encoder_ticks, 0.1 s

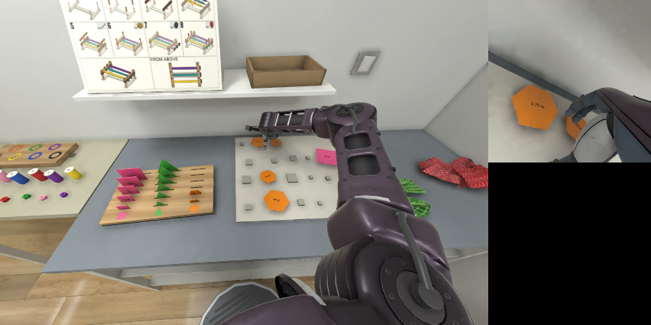R joints 94 53 -121 74 -124 55 -91, 593 -413 63, 3 -2 -100, 68 -73 4, 60, tips 13 3 105, 20 76 105, 6 75 105, -8 34 55, -18 34 49. Torso joints 636. Base. Head -28 47. Camera 121 -41 557, 60 -32 -73, -47 -88 0
3121,2646,667,2892,639,2670,1017,60,13,3,105,20,76,105,6,75,105,-8,34,55,-18,34,49,636,0,0,2048,1729,2582

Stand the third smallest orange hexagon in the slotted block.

3079,2619,684,2723,723,2616,914,59,13,3,104,20,75,105,6,75,105,-9,34,55,-18,34,48,636,0,0,2048,1728,2582
